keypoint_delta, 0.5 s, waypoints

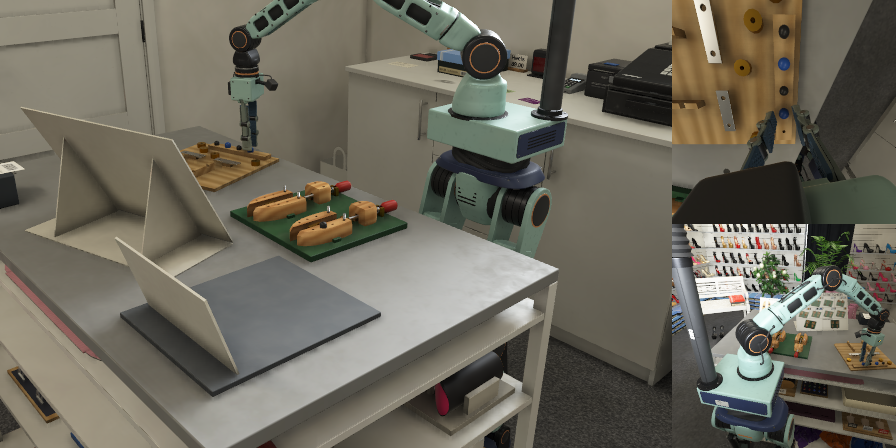R -234 584 1902, 0 100 0, 27 0 96, 31. Base. Camera 638, 0 40 92, 100 -1 0

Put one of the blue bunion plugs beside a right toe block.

R501509500499500500499500500 B500500500
